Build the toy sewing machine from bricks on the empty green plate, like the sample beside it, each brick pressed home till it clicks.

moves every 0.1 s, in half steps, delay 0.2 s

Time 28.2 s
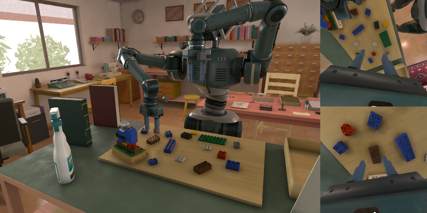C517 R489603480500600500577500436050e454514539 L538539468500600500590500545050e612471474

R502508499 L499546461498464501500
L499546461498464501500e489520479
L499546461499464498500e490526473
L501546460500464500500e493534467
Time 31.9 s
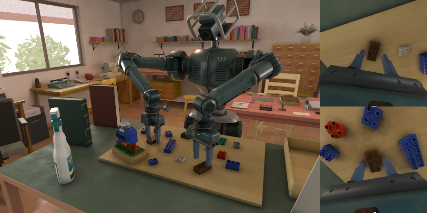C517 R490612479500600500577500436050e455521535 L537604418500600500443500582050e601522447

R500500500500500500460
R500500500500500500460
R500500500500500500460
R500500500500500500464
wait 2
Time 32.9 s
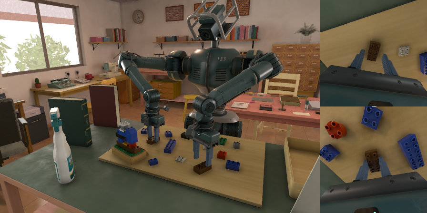C517 R490612479500600500577500436030e455520536 L537604418500600500443500582050e601522447

R546476502500528500500
R556484503500532500500e518480477
R559490503500534500500e525484468
R559494503500536500500e525486468
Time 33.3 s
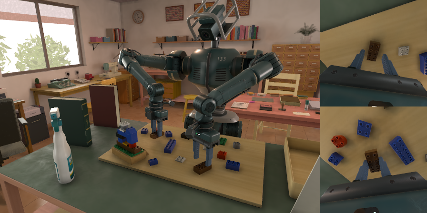C517 R496605480500600500566500425030e456516535 L537604418500600500443500582050e601522447

R559496503499534498500
R560498502499534498500
R560498502500534500500
R559498503500534500500
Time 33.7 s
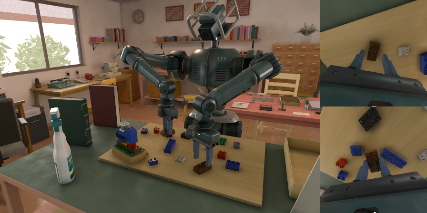C517 R510603480500600500544500410030e462513528 L537604418500600500443500582050e601522447

R559498503500534500500
R559498503500534500500
R559500503499534498500
R561500504499536498500e539494468
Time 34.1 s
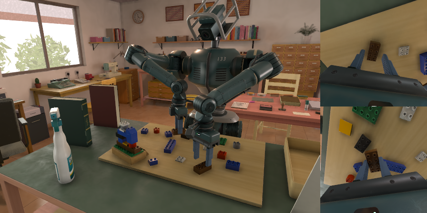C517 R523602481499600500519500402030e469512520 L537604418500600500443500582050e601522447

R561500504500536500500e545490467
R560500502500534500500
R558502502499534498500
R559506503499534498500
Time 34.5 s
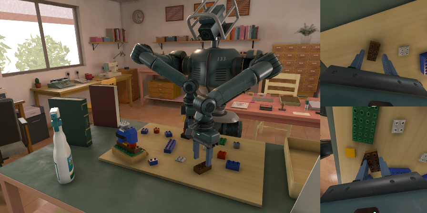C517 R536602482499600500492500400030e478511512 L537604418500600500443500582050e601522447

R554510504500532500500
R549514502500530500500
R533518500500524500500
R517520501500516500500
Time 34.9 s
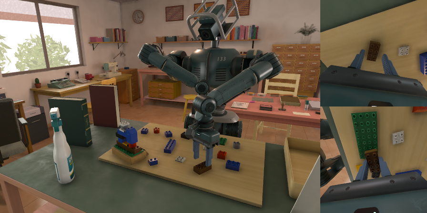C517 R549604483499600500467500406030e488512506 L537604418500600500443500582050e601522447

R507518500499508498500
R503510501
R500504500500500500500
hold
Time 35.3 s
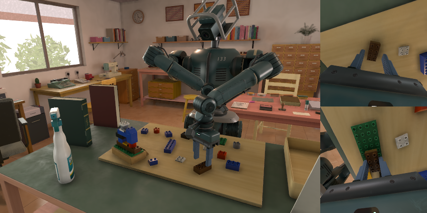C517 R554608483499600500455500411030e493514503 L537604418500600500443500582050e601522447

hold
R500500504
R503502508503500501500
hold
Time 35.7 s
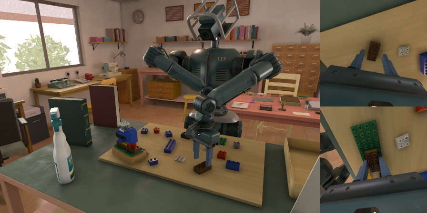C517 R554608483499600500455500411030e493514503 L537604418500600500443500582050e601522447

R501504502
R500508500
R500510500
R500506500
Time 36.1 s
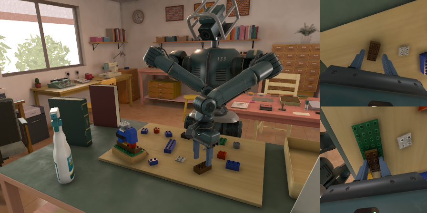C517 R555609484499600502455501411030e493515502 L537604418500600500443500582050e601522447

hold
hold
R500512500
R500522500
R500526500
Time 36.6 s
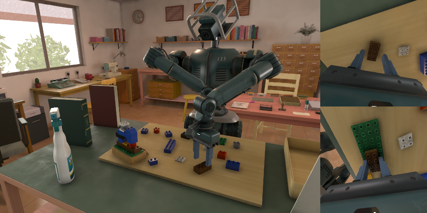C517 R555610484499600501455501411030e493515502 L537604418500600500443500582050e601522447

R498526501 L500504500
R498528501 L502520499
R498524501 L506536499500498500500
R498510501 L503532498
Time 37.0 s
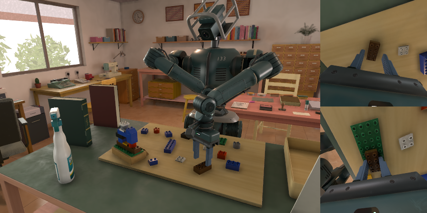C517 R555611484500600501455501411030e493516502 L537605418500600500443500582050e601522447

R498496501e506488501 L501520497
R498494501e506486501
Re498496501
hold
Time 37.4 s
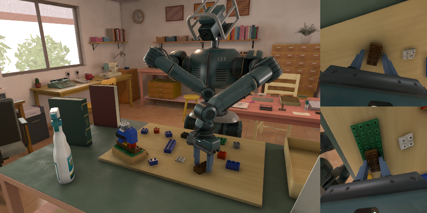C517 R555610484499600501455501411030e494515502 L538611418500600500442500581050e600526447

hold
R500502500500500500507 L500502500500500500460
R500506500 L500502500500500500460
L500500500500500500460
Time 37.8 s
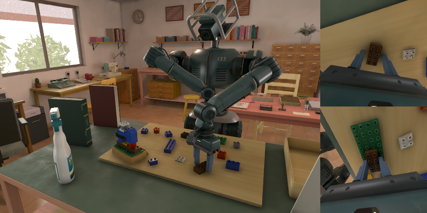C517 R555610484499600502455501411030e494515502 L538611418500600500442500582050e600525447

L500500500500500500463
hold
hold
hold
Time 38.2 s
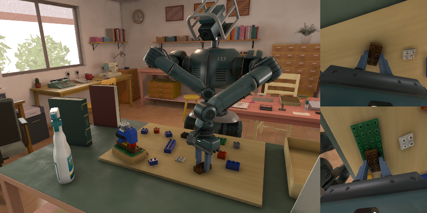C517 R555611484499600501455501411031e494515502 L538611418500600500442500581030e600526447

hold
R500500500500500500519 L501482502500502500500
L503466505500506500500
L510460520500514500500
R500498500 L519466538500524500500
R498480501 L526474550500528500500
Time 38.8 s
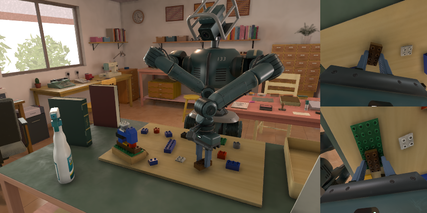C517 R555610484499600501455501411049e494515502 L539606419500600500445500584030e602523446

R490460504 L531482556502530499500
R460462511500496500500 L532486558502532499500
R427474520500494500500 L532488558500532500500
R407486525500494500500 L530492559500530500500
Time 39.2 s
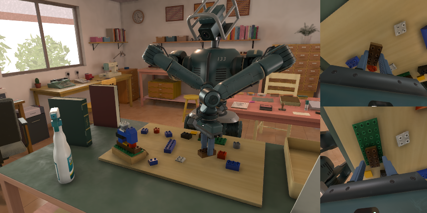C517 R553605484499600501455501410050e492513504 L545601430500600500465500594030e610515446

R400492529500492500500 L533492560502530499500
R400496529500492500500e427486567 L532492558502530499500e527478505
R400498529500494500500 L530492559500530500500e522480505
R399500531501494502500 L533494560500530500500e522482505
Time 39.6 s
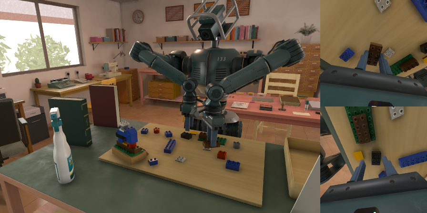C517 R532602490500600501460501408050e475509515 L552599443500600500488500599030e618511446

R400500529501492502500e429516587 L533494560502530499500
R399498528500492500500e428534600 L533494560502532499500
R400500529500494500500e437544603 L532496558502530499500
R399502531500494500500e448546608 L532496558500530500500
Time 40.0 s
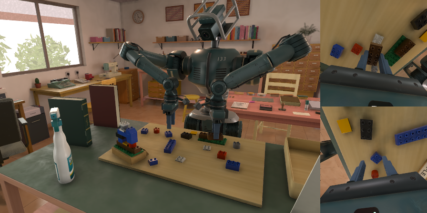C517 R510602497500600501466501406050e459509534 L559597456499600500512500599030e623506447

R402504528501492502500e461544603 L532500558500530500500
R410506526501492502500 L529508553502528499500
R426510521 L522514543503522501500
R447518514500496500500e491528546 L514518526501516502500
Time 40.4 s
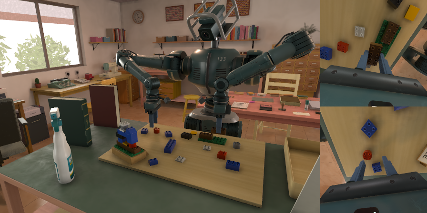C517 R488602503500600500471500404050e448519558 L566597469499600500535501594030e627504448

R469520507e494526528 L507518512500510500500
R486516504 L503514505502506499500
R497508499 L501508502
L500504500
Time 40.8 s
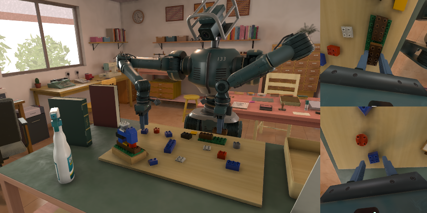C517 R478606506500600500473500404050e445524569 L569601475499600501545500589030e626505447

R500500500
hold
hold
L500514500499498498500
L499528498e487524491
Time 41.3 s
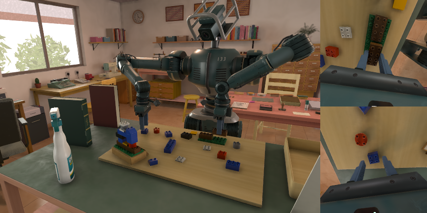C517 R478606506500600500473500404050e445525569 L569601475499600501545499589030e626506447

L497530499e495534489
L498522501e499530491
L500516500e495518496
L500512500e496510498
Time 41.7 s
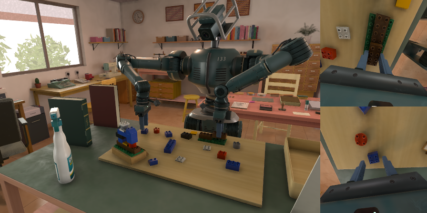C517 R478606506500600500473500404050e445525569 L568606475500600501545499589030e624511445

L500508500
hold
hold
L500512500
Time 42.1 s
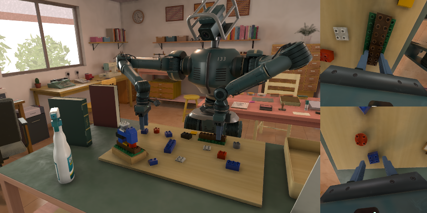C517 R478606506500600500473500404050e445525569 L568609475500600500545499590030e624513445

L500522500
L500526500
L500526500500500500500
L500528500
L500524500
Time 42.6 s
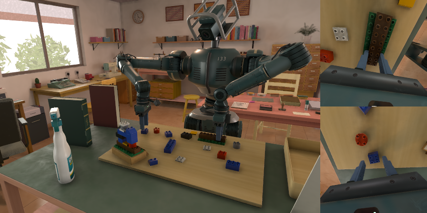C517 R478606506500600500473500404050e445524569 L568610475500600500545500589030e623514445

L502512499
L502498499
L500494500
hold
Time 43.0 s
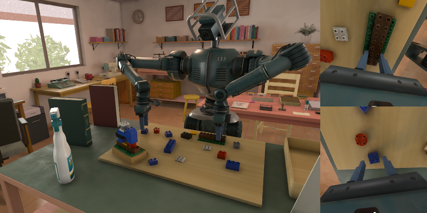C517 R478607506500600500473500404050e445525569 L568610475500600500545500589030e623514445

hold
hold
L500504500500500500507
L500506500
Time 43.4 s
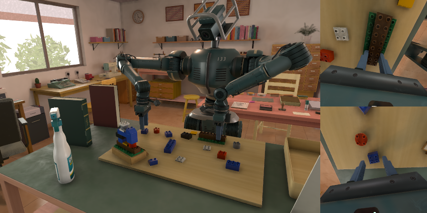C517 R478606506500600500473500404050e445525569 L568609475500600500545500590030e624514445

L500504500
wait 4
L502502499500500500519
hold
hold
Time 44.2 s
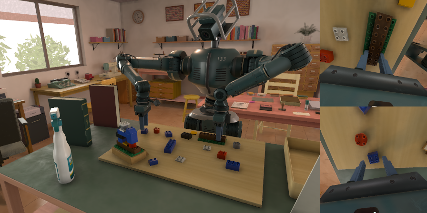C517 R478606506500600500473500404050e445525569 L568610475500600500545500589031e623514445

hold
hold
hold
hold
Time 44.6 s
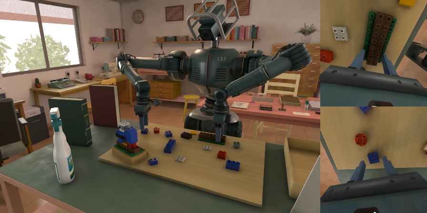C517 R478606506500600500473500404050e445525569 L568610475500600500545500590050e624514444

hold
L500490500
L498472501
L487462513
L467466530500498500500
L449476544e433482509
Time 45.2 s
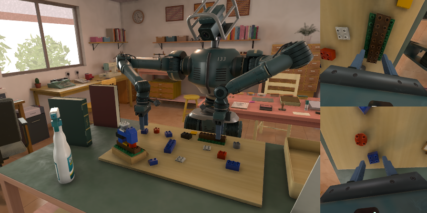C517 R478606506500600500473500404050e445525569 L568606475500600500544500590050e625513445

L439486553500496500500e416490513
L435496558e411500516
L436500559502496499500
L440504554
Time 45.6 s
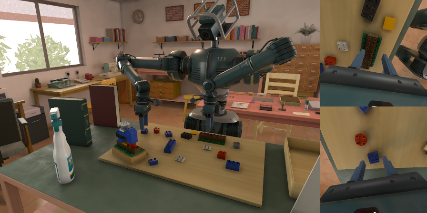C517 R478606506500600500473500404050e445525569 L556601485500600500542500591050e612509447

L447510547501498502500
L460514534
L475518520
L489518509500498500500
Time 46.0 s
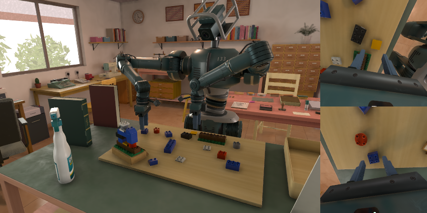C517 R478606506500600500473500404050e445525569 L544603497500600500541500591050e594512452

L497512502
L500506500
hold
hold
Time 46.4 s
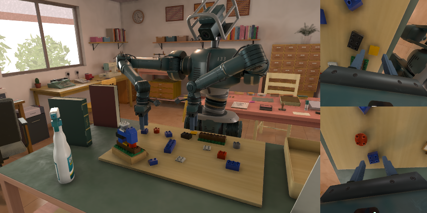C517 R478606506500600500473500404050e445525569 L541606499500600500540500592050e589514454

hold
L501520502
L501538502500498500500
L501534502
L500520500
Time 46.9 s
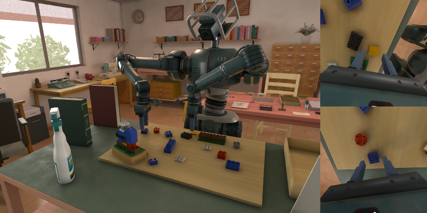C517 R478606506500600500473500404050e445525569 L541607499500600500540500592050e588516454

L500510500
hold
hold
L500500500500500500460
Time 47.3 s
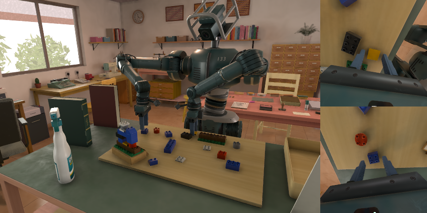C517 R478606506500600500473500404050e445525569 L541613499500600500539500592050e586519454

L500500500500500500460
L500500500500500500460
L500500500500500500460
hold
hold
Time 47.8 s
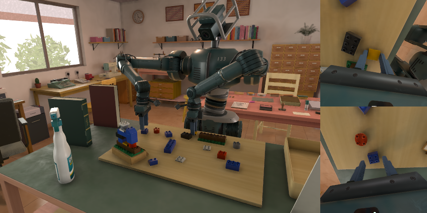C517 R478606506500600500473500404050e445525569 L541613499500600500539500592031e586519454

L500496500
L502478499
L504458495500502500500e516466499
L519448478
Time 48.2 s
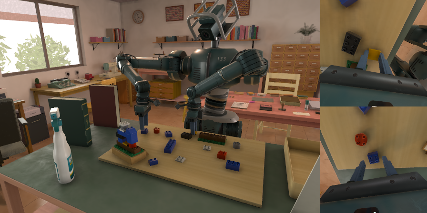C517 R478606506500600500473500404050e445525569 L541612499500600500539500592031e586519454

L538446459499504498500
L554458443499506498500
L562476433
L561496436499504498500
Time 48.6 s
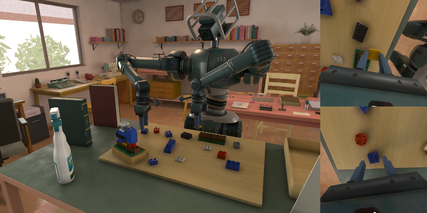C517 R478606506500600500473500404050e445525569 L547601493500600500541500591031e595511451

L553508445499504498500
L533520465
L515526483500502500500
L506518494
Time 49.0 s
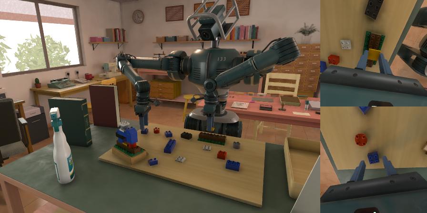C517 R478606506500600500473500404050e445525569 L560600480501600500544500590031e614509447

L501508497
hold
hold
hold
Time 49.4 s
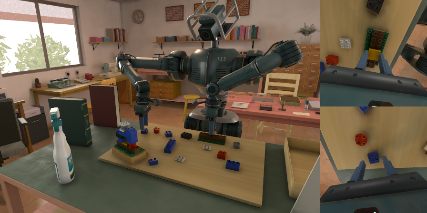C517 R478606506500600500473500404050e445525569 L561604478501600500545500589031e616512446

L501504502e492498503
L501508502e494498501
L500510500
L500510500
L500506500
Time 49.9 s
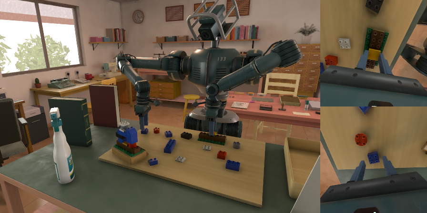C517 R478606506500600500473500404050e445525569 L561605479501600500545500589031e615511446

hold
hold
L502510499
L502518499
L500520500
